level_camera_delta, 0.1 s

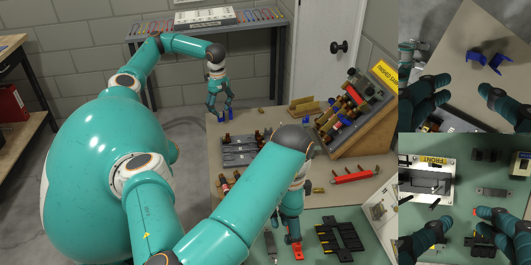R 119 599 441, -1 100 0, -17 0 98, 28, tips 0 -23 145, 12 22 147, -12 22 147. L 13 692 1092, 1 100 1, 85 -2 53, 33, tips 0 26 146, 12 -25 146, -12 -25 146. Base. Camera 772, -6 59 81, 99 11 0

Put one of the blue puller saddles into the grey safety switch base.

R500500500t500500500i500500500m500500500 L500501524499488502500t500500500i500500500m500500500
